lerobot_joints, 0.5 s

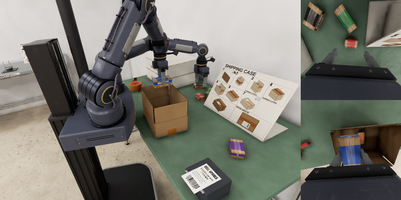R joints -41 48 9 96 -25 55 59, 357 110 244, 0 0 -100, 12 -99 0, 55. L joints 22 75 51 50 -72 79 31, 650 236 130, 0 0 -100, 16 -99 0, 86. Torso joints 585. Base. Camera 184 -799 621, 9 87 -48, 98 -15 -9
{"right_j1.pos": -41.2, "right_j2.pos": 47.8, "right_j3.pos": 9.3, "right_j4.pos": 95.6, "right_j5.pos": -25.1, "right_j6.pos": 55.2, "right_j7.pos": 59.4, "right_grip.pos": 50, "left_j1.pos": 22.3, "left_j2.pos": 75.1, "left_j3.pos": 51.1, "left_j4.pos": 50.4, "left_j5.pos": -71.7, "left_j6.pos": 78.8, "left_j7.pos": 30.8, "left_grip.pos": 78, "t1.pos": 585.2, "forward.pos": 0.0, "left.pos": 0.0, "turn_left.pos": 0.0}

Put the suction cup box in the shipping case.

{"right_j1.pos": -40.7, "right_j2.pos": 54.3, "right_j3.pos": 6.9, "right_j4.pos": 96.3, "right_j5.pos": -27.3, "right_j6.pos": 47.6, "right_j7.pos": 60.4, "right_grip.pos": 42, "left_j1.pos": 22.6, "left_j2.pos": 78.0, "left_j3.pos": 49.4, "left_j4.pos": 49.6, "left_j5.pos": -72.3, "left_j6.pos": 75.8, "left_j7.pos": 30.6, "left_grip.pos": 78, "t1.pos": 585.1, "forward.pos": 0.1, "left.pos": 0.0, "turn_left.pos": 0.0}
